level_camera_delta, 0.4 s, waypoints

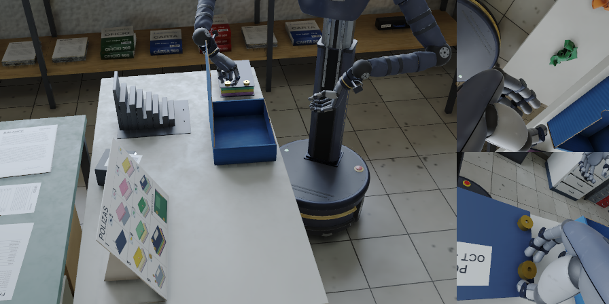R -22 1178 1969, -1 100 -1, 94 0 -35, 33, tips 15 23 124, 24 71 125, 7 71 125, -10 40 66, -22 40 59. L 305 1140 1735, -97 21 8, -21 -98 2, 24, tips 15 -28 124, 21 -66 125, 4 -66 125, -12 -67 122, -28 -69 109. Base. Camera 2046, -1 62 78, 100 2 0

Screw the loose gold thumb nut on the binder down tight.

R500500499500441500488t500505500i500495500m500491500r500500500l501500500 L500500500500500500501t500500500i500500500m500500500r500500500l500500500 B500500500
